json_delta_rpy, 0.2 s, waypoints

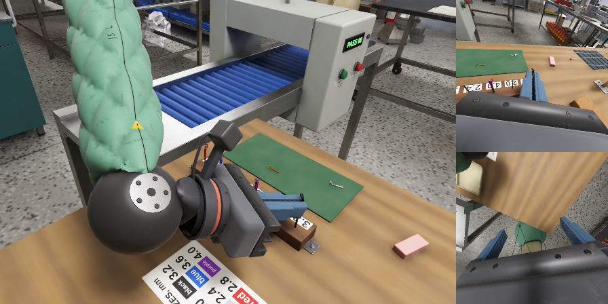R 620 -168 214, 0 0 -100, 0 -100 0, 110. L 976 1 69, 82 45 -35, 48 -88 0, 3. Camera 899 -299 365, -4 81 -58, 100 8 4

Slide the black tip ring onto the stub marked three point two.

{"right": {"position": {"x": 0.1, "y": -0.1, "z": -0.1}}, "left": {"position": {"x": 0.1, "y": -1.0, "z": -2.7}, "grip": 0.00}}
